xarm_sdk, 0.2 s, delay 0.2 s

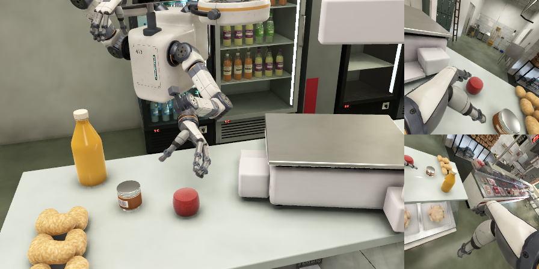R 319 56 350, 0 0 -100, 100 0 0, 96, tips 15 -12 123, 21 106 124, 4 106 125, -13 107 122, -28 104 102. L 589 510 92, 86 -4 -51, -5 -100 -1, 96, tips 15 12 123, 21 -105 125, 4 -107 125, -13 -107 121, -28 -104 102. Camera 1287 1037 603, -75 -49 -44, -53 85 -4
right.set_servo_cartesian([319.3, 55.5, 349.6, -179.9, 0.0, 90.0])
right.set_gripper_position(850)
right.move_thumb(14.9, -12.0, 123.1)
right.move_index(21.1, 105.6, 124.2)
right.move_middle(3.9, 106.3, 125.3)
right.move_ring(-12.6, 106.7, 121.6)
right.move_little(-28.2, 104.3, 102.2)
left.set_servo_cartesian([589.4, 509.6, 92.4, -179.3, -59.1, -3.4])
left.set_gripper_position(850)
left.move_thumb(15.0, 12.4, 122.9)
left.move_index(20.8, -104.8, 124.5)
left.move_middle(3.8, -106.7, 125.3)
left.move_ring(-12.6, -106.7, 121.5)
left.move_little(-28.3, -104.4, 102.2)

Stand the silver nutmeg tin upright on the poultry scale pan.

right.set_servo_cartesian([319.6, 55.5, 349.5, -180.0, 0.0, 90.0])
left.set_servo_cartesian([609.1, 442.9, 94.2, -179.8, -62.1, -8.7])
left.move_thumb(15.0, 12.7, 123.1)
left.move_index(20.8, -106.3, 124.8)
left.move_middle(3.8, -106.9, 125.2)
left.move_little(-27.9, -104.4, 102.9)
